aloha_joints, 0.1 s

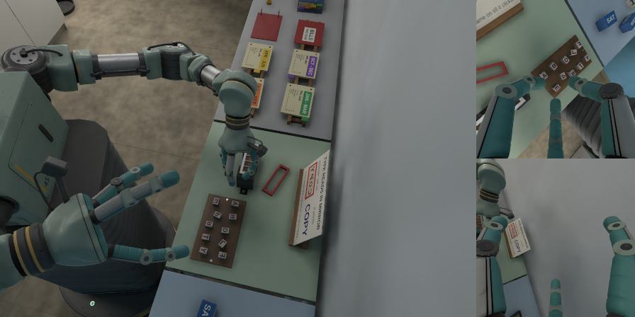R joints 2 113 38 140 -121 43 -54, 431 -220 527, 88 43 -20, 47 -82 32, 142, tips 0 -82 147, 71 41 147, -71 41 147. L joints 75 20 -61 84 -124 107 -87, 544 0 175, -5 -47 -88, -37 -81 46, 37, tips 0 29 147, 22 -13 146, -22 -13 146. Torso joints 350. Camera 526 -412 959, 3 51 -86, 100 -6 0
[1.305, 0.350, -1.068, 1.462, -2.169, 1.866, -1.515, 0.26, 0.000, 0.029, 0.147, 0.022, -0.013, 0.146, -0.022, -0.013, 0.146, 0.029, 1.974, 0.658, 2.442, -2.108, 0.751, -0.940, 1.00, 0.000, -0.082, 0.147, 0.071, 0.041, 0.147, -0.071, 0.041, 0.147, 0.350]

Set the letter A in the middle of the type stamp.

[1.240, 0.262, -1.119, 1.235, -2.168, 1.844, -1.621, 0.10, 0.000, 0.023, 0.145, 0.015, -0.009, 0.143, -0.015, -0.009, 0.143, 0.030, 1.975, 0.659, 2.442, -2.106, 0.751, -0.940, 1.00, 0.000, -0.082, 0.147, 0.071, 0.041, 0.147, -0.071, 0.041, 0.147, 0.350]
